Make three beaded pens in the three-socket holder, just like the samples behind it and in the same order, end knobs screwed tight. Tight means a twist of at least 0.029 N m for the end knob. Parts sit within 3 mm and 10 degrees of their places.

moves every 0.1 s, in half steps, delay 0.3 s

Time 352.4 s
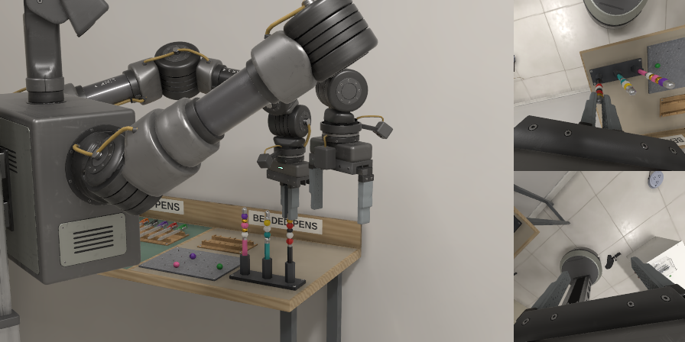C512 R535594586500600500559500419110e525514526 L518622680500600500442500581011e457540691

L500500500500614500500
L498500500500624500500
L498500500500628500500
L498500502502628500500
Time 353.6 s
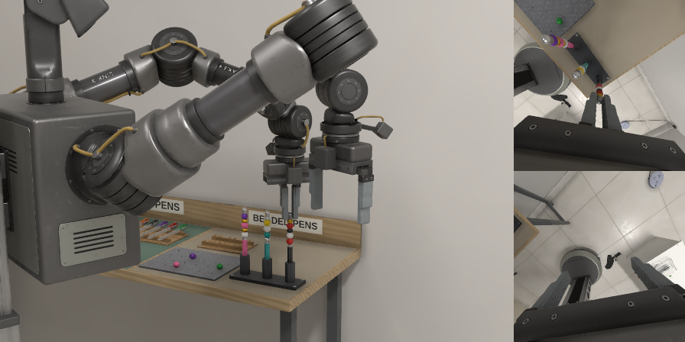C512 R535594586500600500559500419110e525514526 L518622680500600500599500510011e456533688

L498500500500630500500e498500502
L498500500500628500500e500498498
L498500500502628500500e500498498
L500500500500628500500e500498498
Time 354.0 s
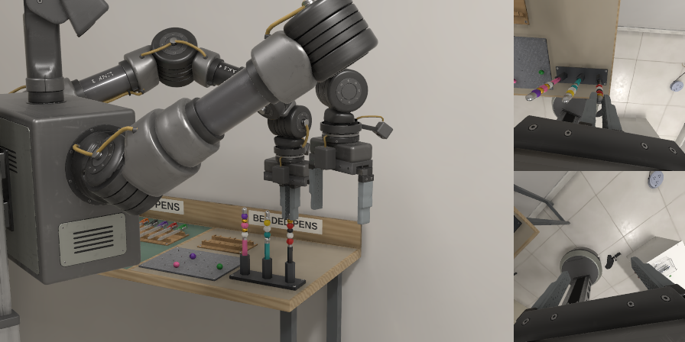C512 R535594586500600500559500419110e525514526 L518622680501600500571500430011e456533688

L500500502500628500500e500500500
L500500502500628500500e500500500
L500500500500628500500e498500500
L498498500502628500500e500498498
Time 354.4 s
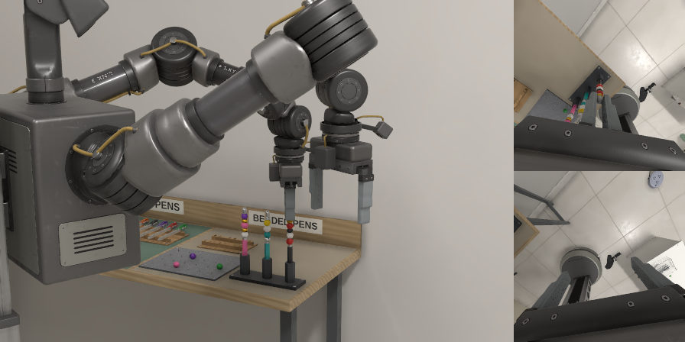C512 R535594586500600500559500419110e525514526 L518622680500600500492500400011e456532688

L498498500502628500500e500502500
L500500500500630500500
L500500502500626500500
L500500500500606500500
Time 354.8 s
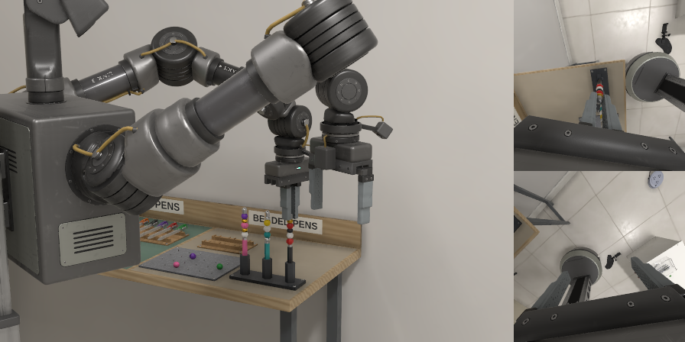C512 R535594586500600500559500419110e525514526 L518622680500600500418500442011e456532688

L498498500500582500500
L498498500500546500500
L498500500500518500500
L500500500500504500500
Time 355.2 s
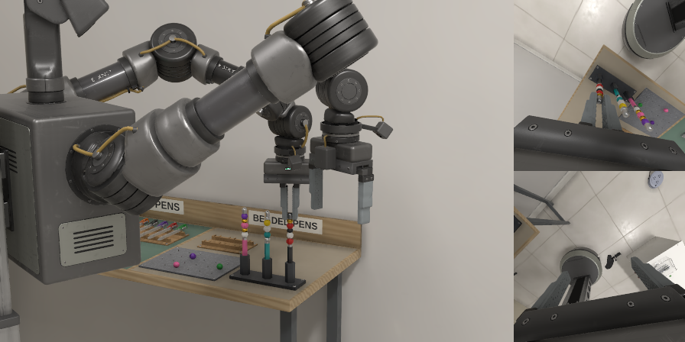C512 R535594586500600500559500419110e525514526 L518622680500600500404500528011e455529685

hold
hold
L500500500500500500510
L498500500500500500508
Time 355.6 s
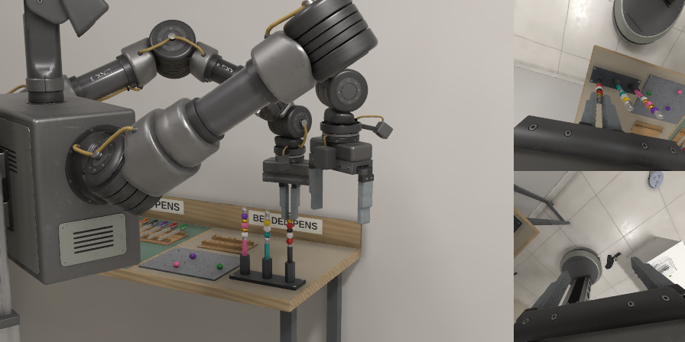C512 R535594586500600500559500419110e525514526 L518622680500600500409500542011e455528685

hold
hold
L500498502500484500500
L500498502500458500500
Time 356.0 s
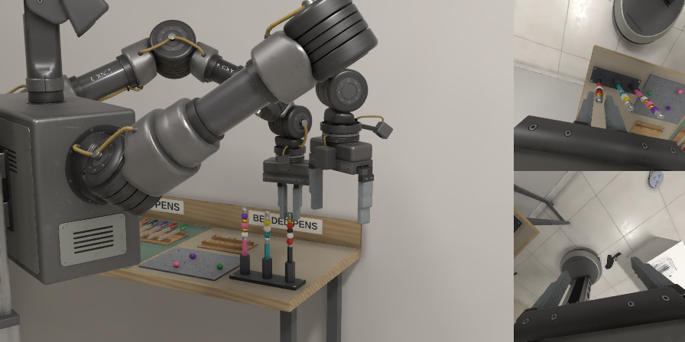C512 R535594586500600500559500419110e525514526 L518622680500600500409500542021e455528685

L500500500500426500500
L500500500500398500500
L500502500500380500500
L500500500500372500500
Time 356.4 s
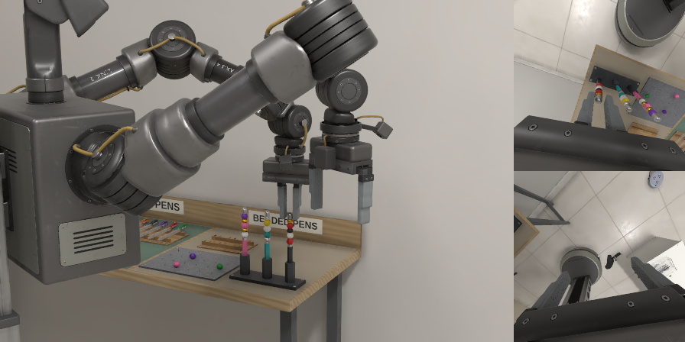C512 R535594586500600500559500419110e525514526 L518621680500600500405500531019e455529685

L500500500498372500500
L500500500498372500500
L500500500500372500500
L498500500500372502500e504514502
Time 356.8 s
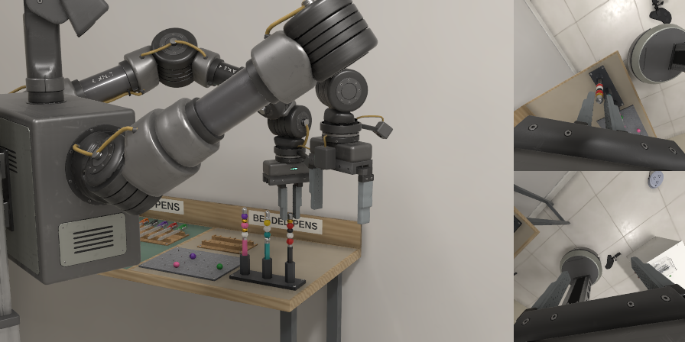C512 R535594586500600500559500419110e525514526 L518622680500600500410500457019e456534688

L500500500500372502500e500502498
L500500500500372500500e500496498
L500500498500372500500e500500500
L498500500500372500500e500500500
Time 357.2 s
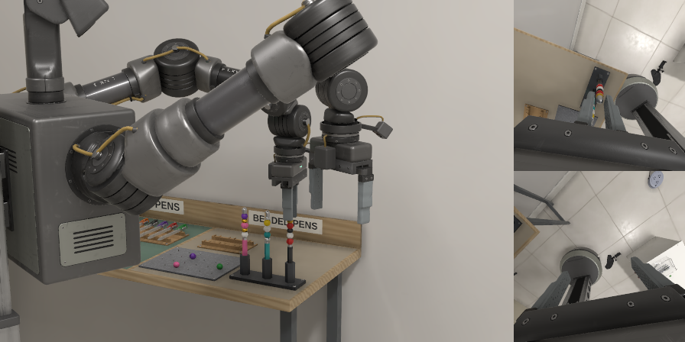C512 R535594586500600500559500419110e525514526 L518622680500600500477500403019e457539691

L500500500500374500500e500502500
L500500500500374500500e500498498
L500498500500372500500e500498498
L498500500500370500500e500498498
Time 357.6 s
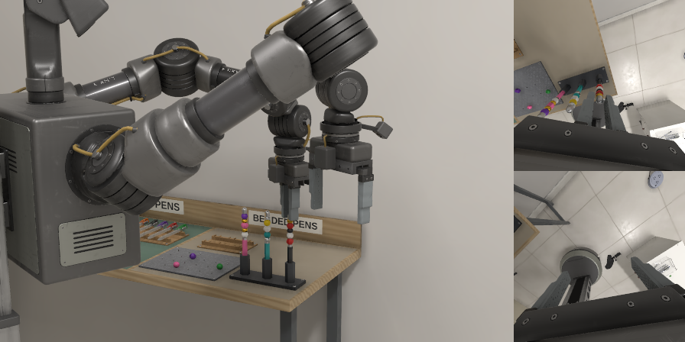C512 R535594586500600500559500419110e525514526 L518622680500600500568500427019e457539691

L500500500498372500500e500498500
L500500500498372500500e502502500
L500498500500370500500e502502498
L498500500500370502500e502502496
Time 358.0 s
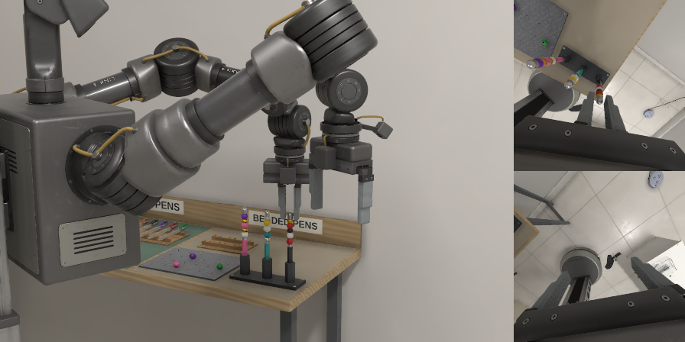C512 R535594586500600500559500419110e525514526 L518622680501600501600499505019e457538690

L498500500500370500500e500496498
L500500500498370500500e500498500
L500500500498372500500e500502502
L500500500498370500500e502504500
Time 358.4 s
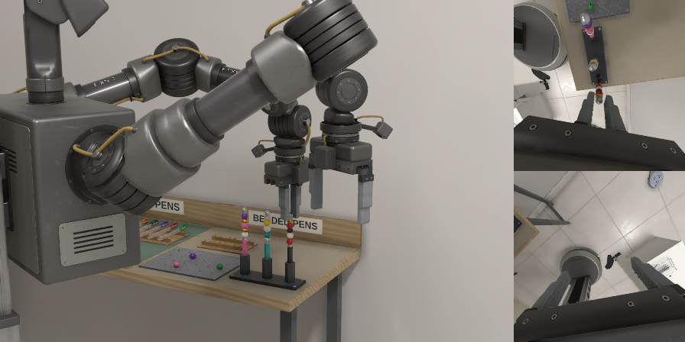C512 R535594586500600500559500419110e525514526 L518622680500600500568500573019e457539690

L500500500500384500500
L500500500500404500500
L498500500500436500489
L498500502500468500500
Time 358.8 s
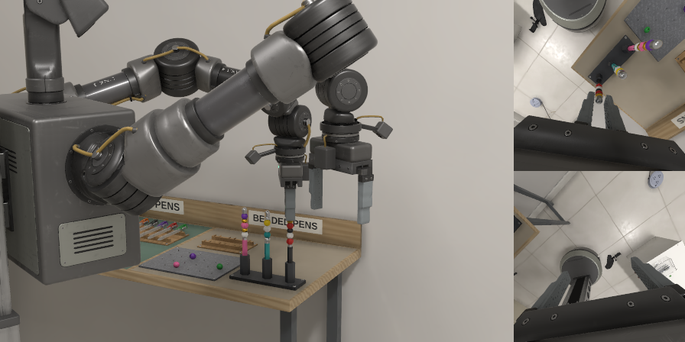C512 R535594586500600500559500419110e525514526 L518622680500600500487500599019e457539690

hold
hold
hold
L500498500500500500496
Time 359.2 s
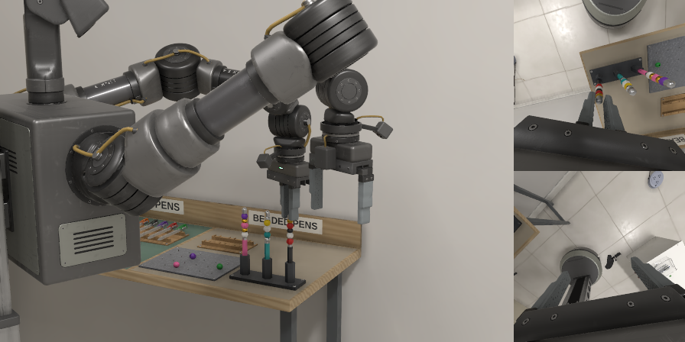C512 R535594586500600500559500419110e525514526 L518622680500600500442500582012e458541691

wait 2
L500500500
L500500500500506500500
L500500500500528500500
L500500500500556500500e498482494
L500500500500588500500
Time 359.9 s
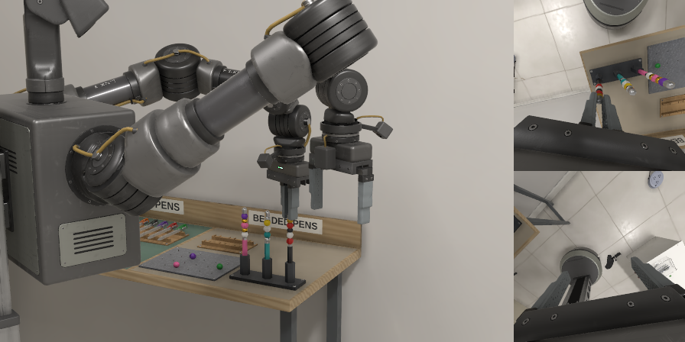C512 R535594586500600500559500419110e525514526 L518622680500600500442500581011e458541691

L498498500500614500500
L498500500500626500500
L500500500502628498500e492466486
L500500500502628498500e494474488
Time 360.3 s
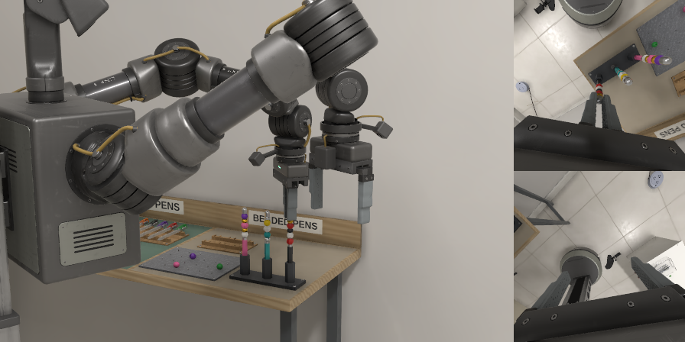C512 R535594586500600500559500419110e525514526 L518622680500600500483500599011e457539690

L498498500500628500500e496486494
L500498502500626500500e500498500
L500500502500628500500e500498498
L500500500500628500500e500500498
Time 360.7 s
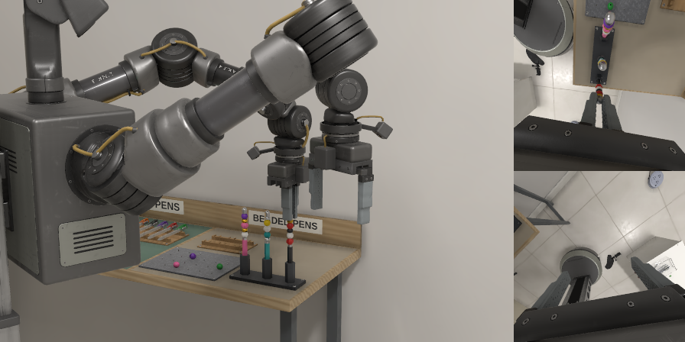C512 R535594586500600500559500419110e525514526 L518622680500600500565499576011e456533688

L498500500502630500500e500502500
L500498500502628498500e500500502
L500500500500628500500e498498500
L500500500500628500500e500498498
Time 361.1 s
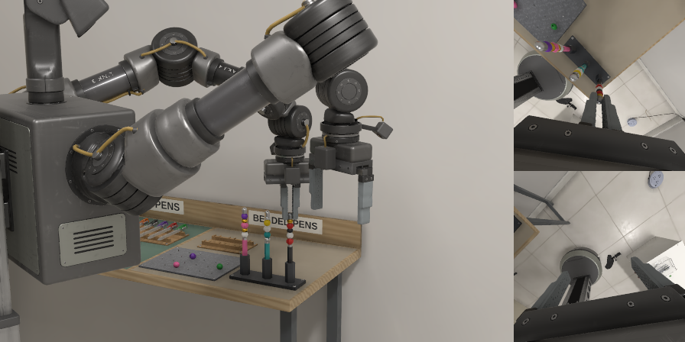C512 R535594586500600500559500419110e525514526 L518622680500600500600500499011e456533688

L498500500500628500500e500500500
L498500500500626500500e500500500
L498500502500628500500e500500500
L500498502500628500500e498498500
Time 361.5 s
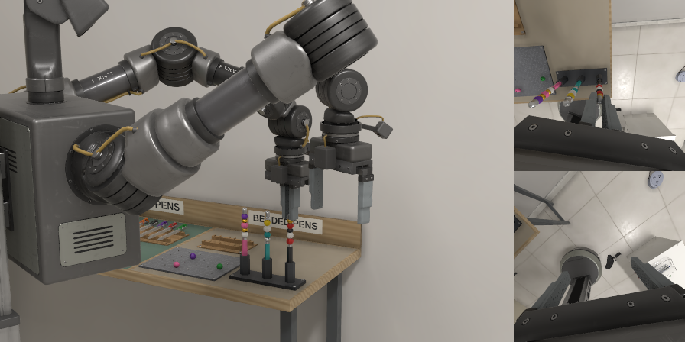C512 R535594586500600500559500419110e525514526 L518622680500600500563500422011e456533688

L500498500500630498500e500498500
L500498500500628498500e500498500
L500500500502630500500e498500500
L500500500502628500500e502502498
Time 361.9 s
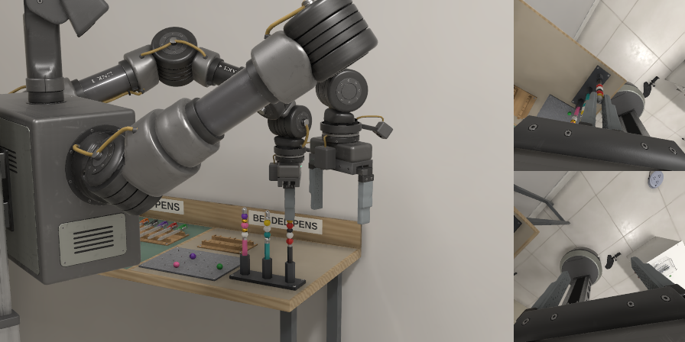C512 R535594586500600500559500419110e525514526 L518622680500600499471500404011e456532688

L500500500500630500500e500500498
L498500500500630500500e500500500
L498500502500626500500
L498500500500608500500
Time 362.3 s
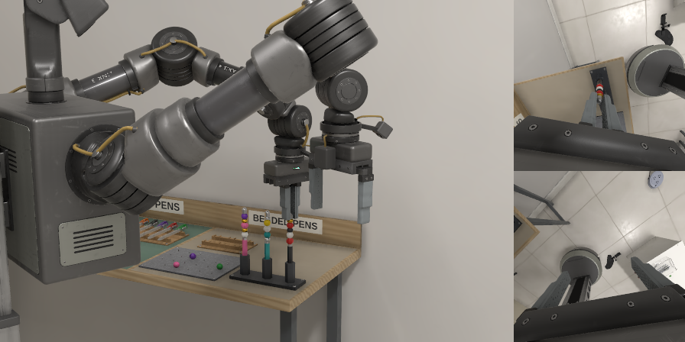C512 R535594586500600500559500419110e525514526 L518622680500600500413500452011e456532688

L500500500500582500500
L500498500500548500500
L500498500
hold
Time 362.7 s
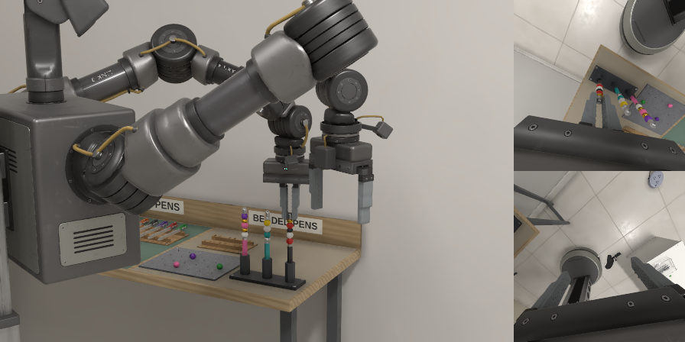C512 R535594586500600500559500419110e525514526 L518622680500600500404500529011e456531687

hold
L498500500500500500510
L498500500500500500508
hold
L500500500
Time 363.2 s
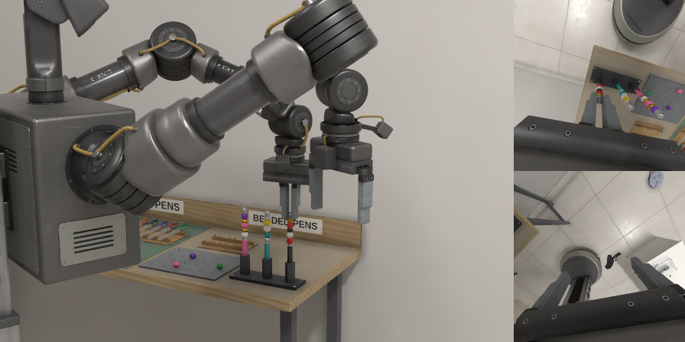C512 R535594586500600500559500419110e525514526 L518622680500600500409500542011e456529685

L500500500500484500500
L500500500500458500500
L500500500500426500500
L500500500500398500500
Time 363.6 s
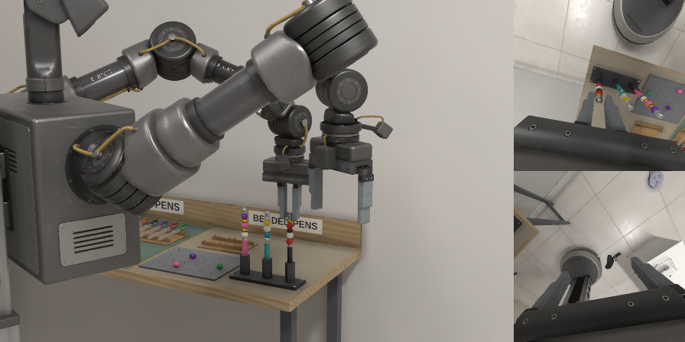C512 R535594586500600500559500419110e525514526 L518622680500600500409500542019e455529686

L500500500500380500500
L500500500500374500500
L500500500500370500500
L500500500500372502500
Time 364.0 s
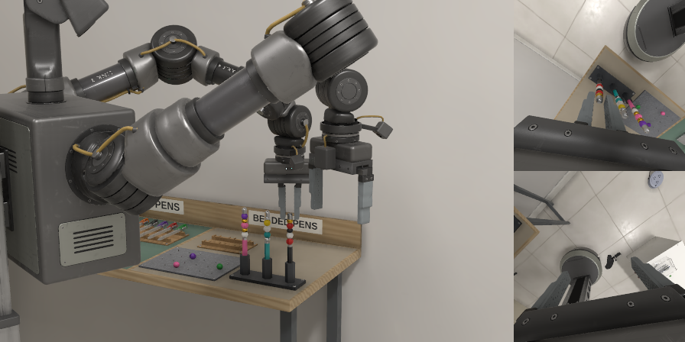C512 R535594586500600500559500419110e525514526 L518622680500600500400500498019e456532688

L500500500498372502500e504518504
L500500500500372500500e500504502
L498500500500374500500e498496502
L498498500500372500500e500498500
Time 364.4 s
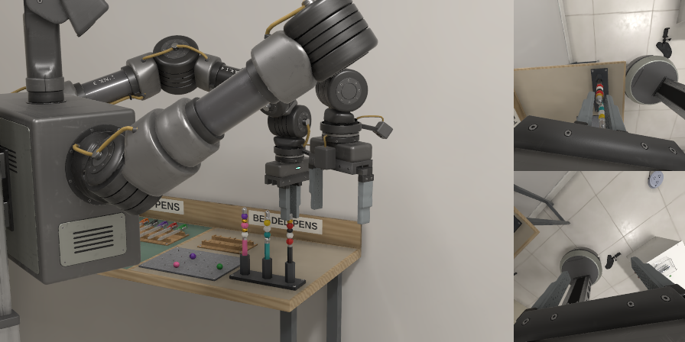C512 R535594586500600500559500419110e525514526 L518622680500600500437500422019e457538690

L500498500500372500500e500500500
L500500500500372500500e500502502
L500502500500370500500e500500500
L500500500500372500500e500500498
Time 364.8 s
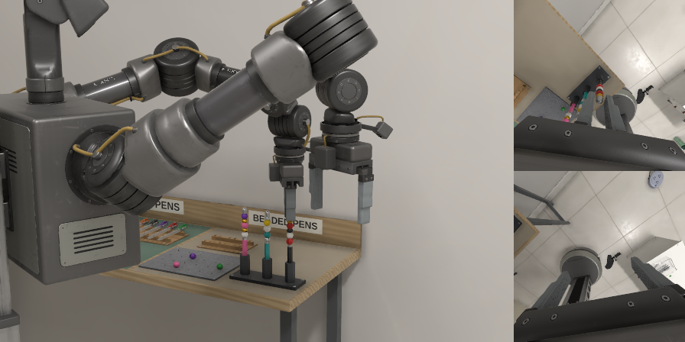C512 R535594586500600500559500419110e525514526 L518622680500600500519500402019e457538691

L500498500500372500500e500498498
L498498500498372500500e502500500
L498500500498370500500e502500500
L500502500498370502500e500500498
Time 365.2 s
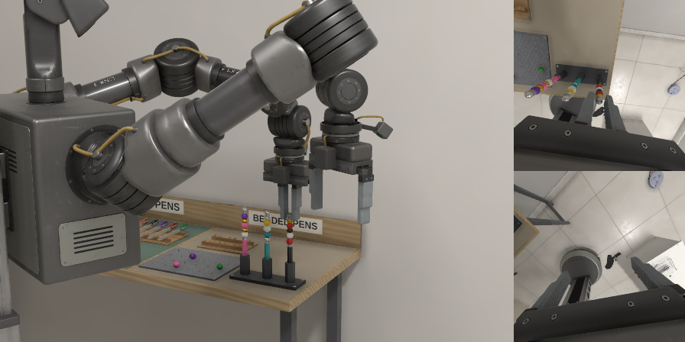C512 R535594586500600500559500419110e525514526 L518622680501600500588500452019e457538691

L500500500500372502500e502500494
L500500500500372500500e500500500
L498500500500372500500e500498500
L498500500500372500500e500500500
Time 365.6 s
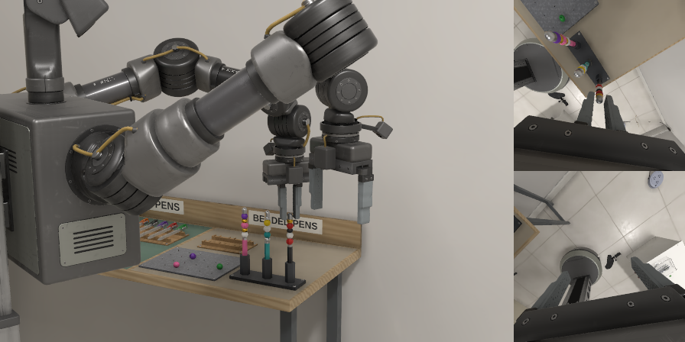C512 R535594586500600500559500419110e525514526 L518622680500600500593500537019e457538691

L500498500500370500500e500500498
L500500500498370500500e502506502
L500500500498384500500
L500500500500404500500e502506502
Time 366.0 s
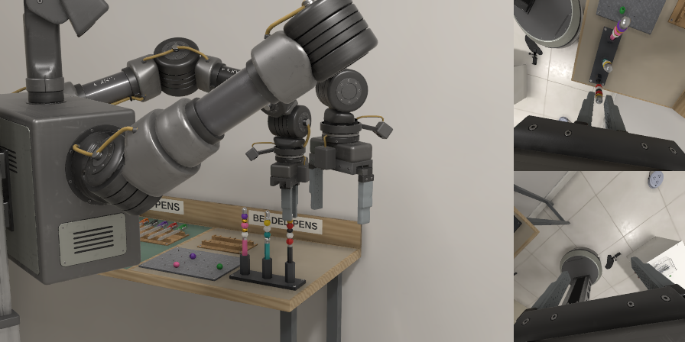C512 R535594586500600500559500419110e525514526 L518622680500600500531500595019e457538690

L500500500500434500489
hold
L498500500
L498498500500500500500
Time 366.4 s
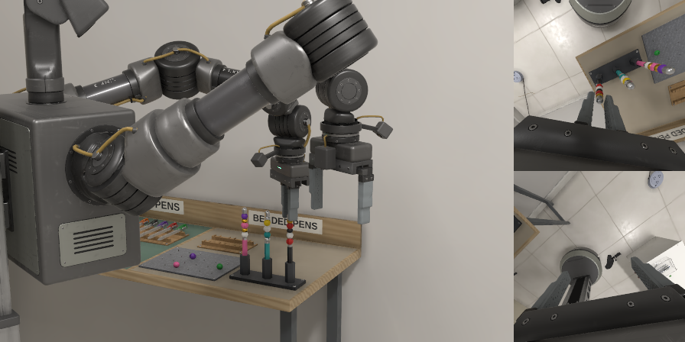C512 R535594586500600500559500419110e525514526 L518622680500600500454500589019e457540691

hold
L500500500500500500497
L500500500500500500497
L500500500500500500497
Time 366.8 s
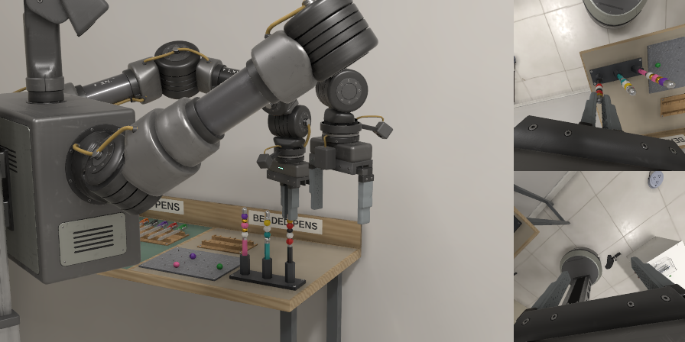C512 R535594586500600500559500419110e525514526 L518622680501600500442500582011e457540691

L500500500500500500497
L500500500500500500497
L498500500500500500497
L498498500500500500497
L500498500500500500497
L500500500500500500497
L500500500500502500497
L498500500500520500497
L500498502500546500497
L500500500500580500504e496478490
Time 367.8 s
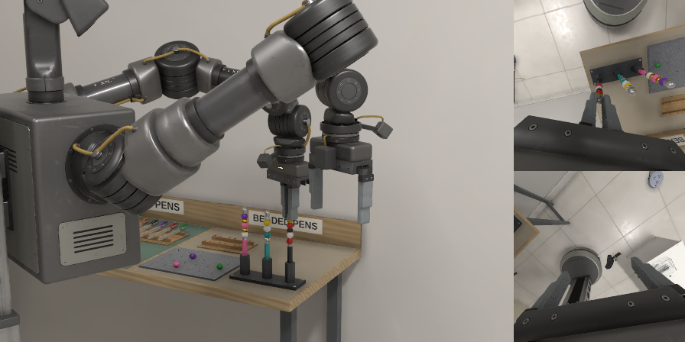C512 R535594586500600500559500419110e525514526 L518622680500600500442500582011e457540691

L500500500500608500500
L498498500502622500500
L498498500502628500500
L498500502500628500500
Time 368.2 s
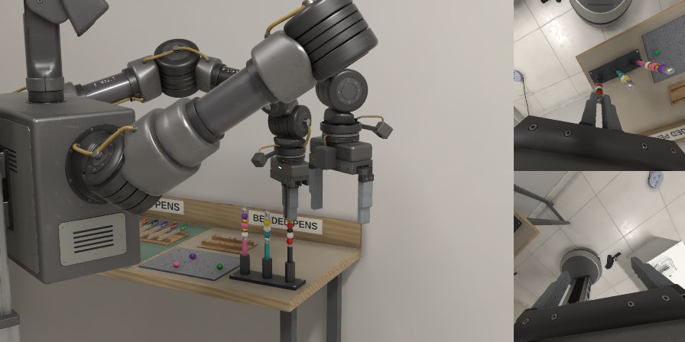C512 R535594586500600500559500419110e525514526 L518622680500600500468501595011e457538690

L500500502500628500500e498492496
L500500500500628500500e500500500
L500498500502626500500e500502500
L500498500500628500500e498498500
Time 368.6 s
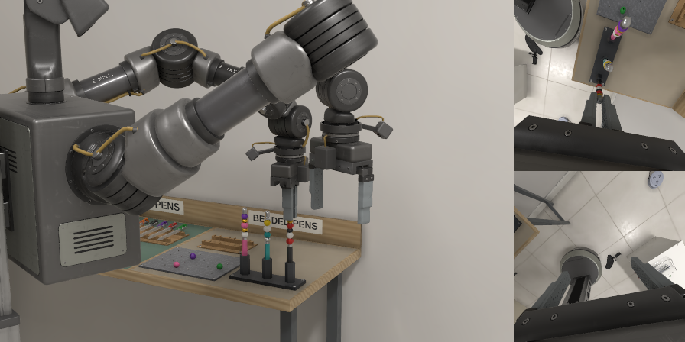C512 R535594586500600500559500419110e525514526 L518622680500600500560500580011e456533688

L500500500500630500500e498498500
L500500500500628498500e500498500
L498500500500630498500e500498500
L498498500500628500500e500502502
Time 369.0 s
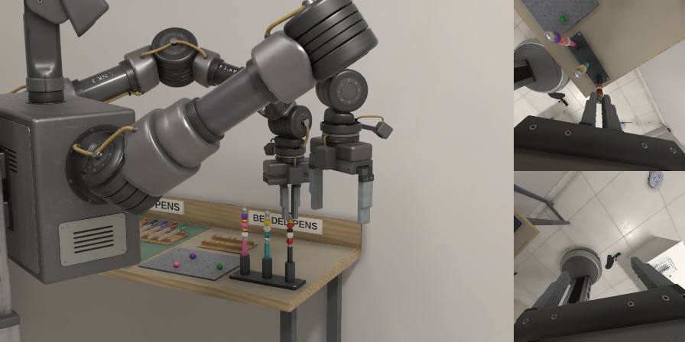C512 R535594586500600500559500419110e525514526 L518622680500600500599500516011e456533688

L498498500500628500500e500502502
L500500500500628500500e500500500
L500500500500630498500e500498500
L500500500502628498500e500498500
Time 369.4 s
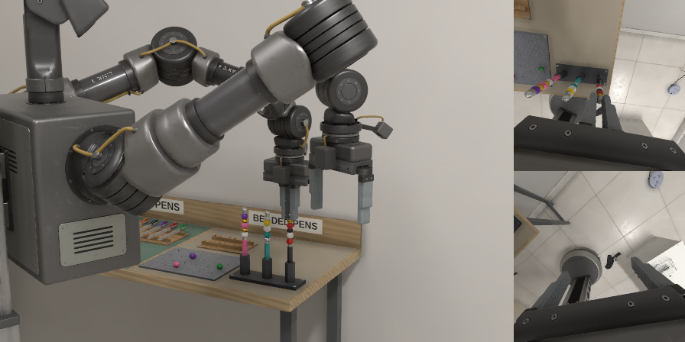C512 R535594586500600500559500419110e525514526 L518622680500600500568500427011e456533688

L498500502502630500500e500500498
L500500502500630500500e500500498
L500500502500628500500e500500500
L500498500500628500500e500500500
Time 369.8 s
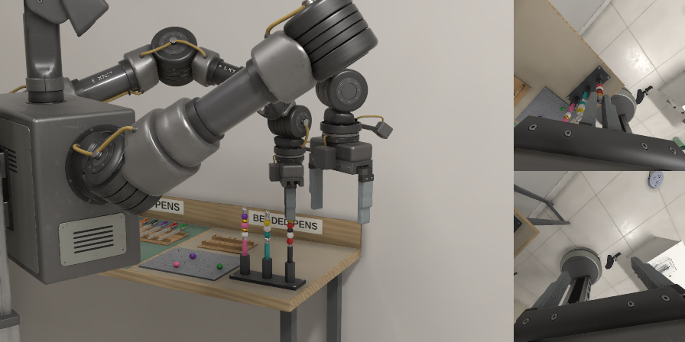C512 R535594586500600500559500419110e525514526 L518622680501600500498500400011e456532688

L498498500500628500500e500502500
L500500500500630500500
L500500500500628500500e496486490
L498500500500614500500
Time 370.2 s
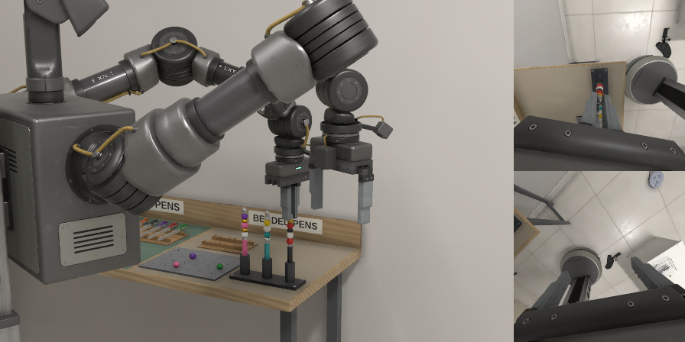C512 R535594586500600500559500419110e525514526 L518622680500600500422500437011e456532688

L498500500500592498500
L498498500500558500500
L500498500500526500500
hold
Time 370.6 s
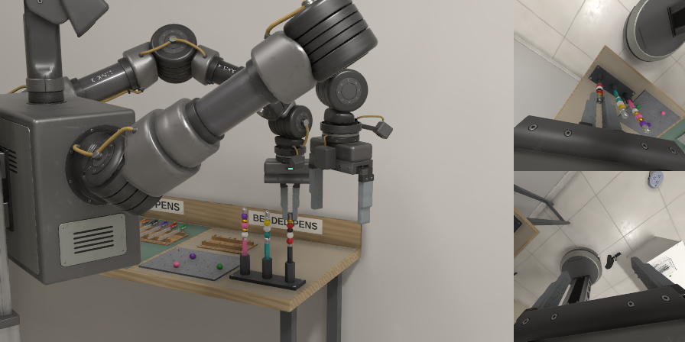C512 R535594586500600500559500419110e525514526 L518622680500600500403500525011e455529686

L500500500
hold
L498500500500500500510
L500500500500500500508
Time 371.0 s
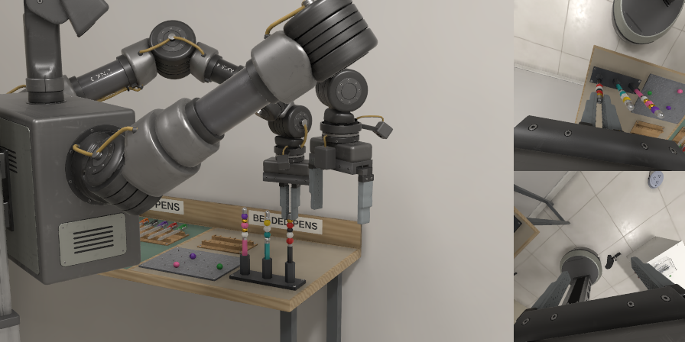C512 R535594586500600500559500419110e525514526 L518622680500600500409500542011e455529685

hold
hold
L498500500500492500500
L498500500500468500500
L500498502500438500500
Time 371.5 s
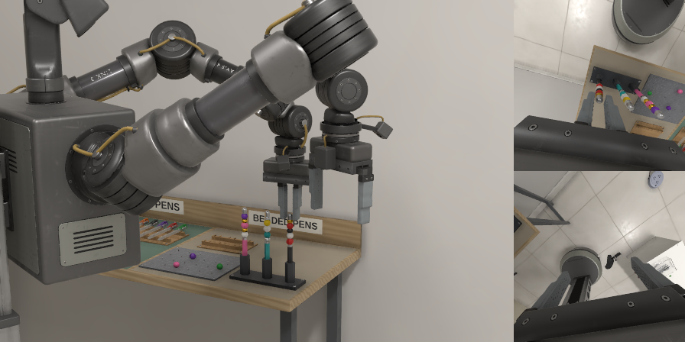C512 R535594586500600500559500419110e525514526 L518622680500600500409500542019e455529685

L500498502500406500500
L500500500500384500500
L500500500500374500500
L500500500500372502500
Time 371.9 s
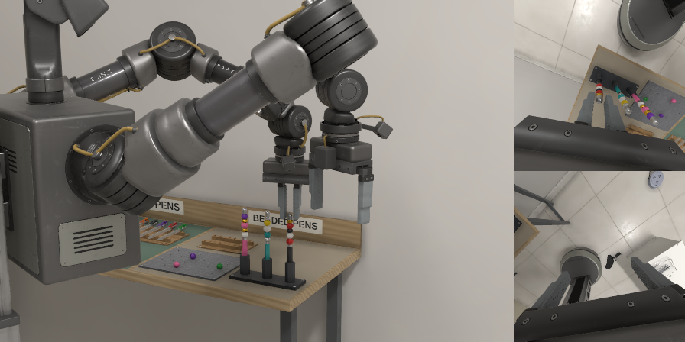C512 R535594586500600500559500419110e525514526 L518621680500600500401500515019e456531687

L500500500500372502500
L498500500500372500500
L498500500500372500500e500516512
L500500500500372500500e500506504
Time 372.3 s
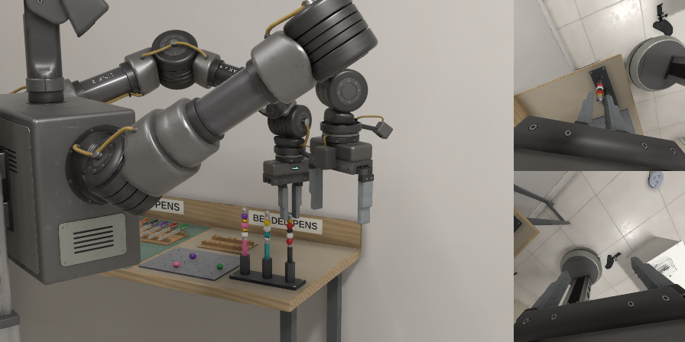C512 R535594586500600500559500419110e525514526 L518621680500600500424500435019e457537689

L500500500500372500500e500500500
L500500498500372500500e500498498
L500500500500372500500e500496498
L500500500500372500500e500496498
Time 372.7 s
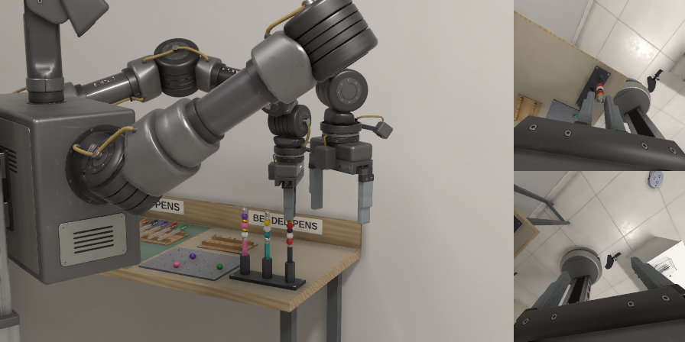C512 R535594586500600500559500419110e525514526 L518622680500600500491500400019e457539691

L500500500500372500500e500502500
L500500500498372500500e502504500
L500500500498372500500e500502502
L500498500500372502500e500498496
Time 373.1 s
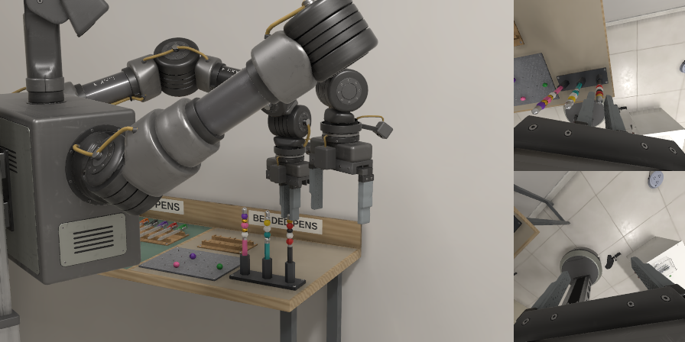C512 R535594586500600500559500419110e525514526 L518622680501600500571500429019e457538690

L498500500500370502500e500496496
L498500500500370500500e500500500
L498500500500372500500e500502502
L500500500498372500500e500502502
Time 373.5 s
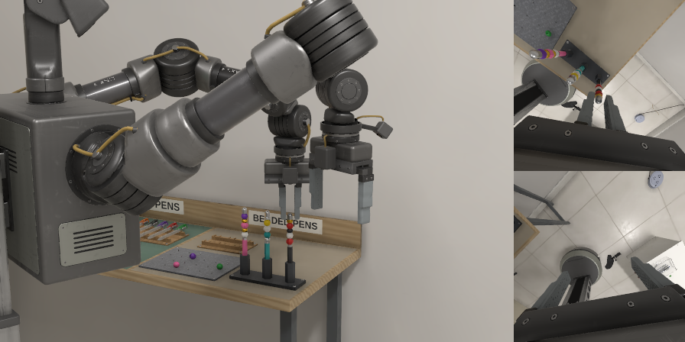C512 R535594586500600500559500419110e525514526 L518622680500600500600500508019e457539690

L500500500498370500500e502498498
L500500500500372500500e500498498
L498498500500370502500e502500496
L500498500500376500500e502504500
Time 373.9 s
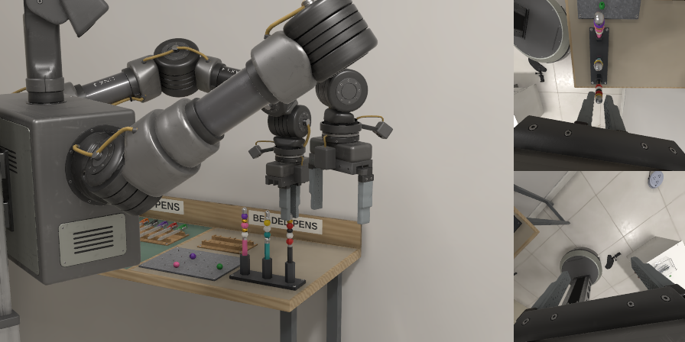C512 R535594586500600500559500419110e525514526 L518622680500600500548500588019e457538691

L500500500500396500500
L500502500500424500490
L498500500498460500500
hold
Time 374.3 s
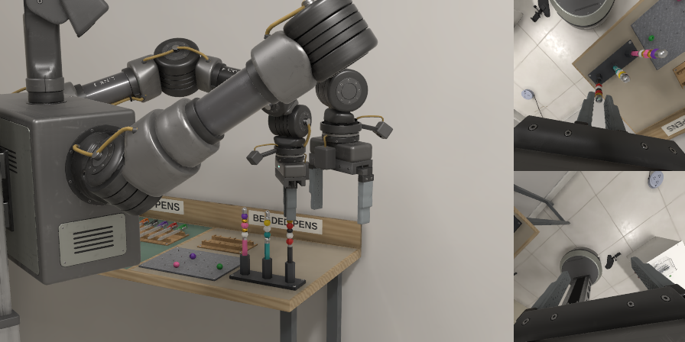C512 R535594586500600500559500419110e525514526 L518621680500600500474500597019e457539690

L500500500500500500495
L500500500
hold
L500500500500500500504
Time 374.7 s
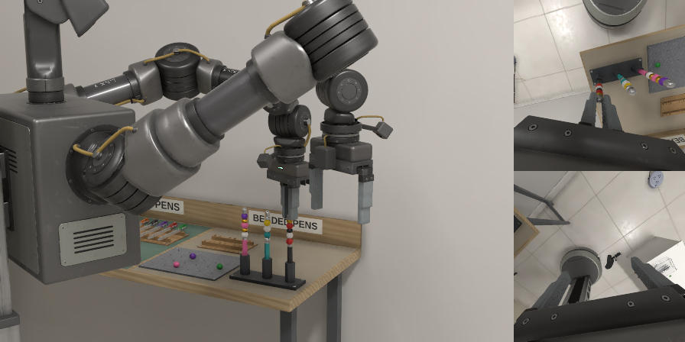C512 R535594586500600500559500419110e525514526 L518622680500600500443500582012e457541691

hold
hold
L498500500500526500500
L498500500500556500500
L500500500500588500500e494476492
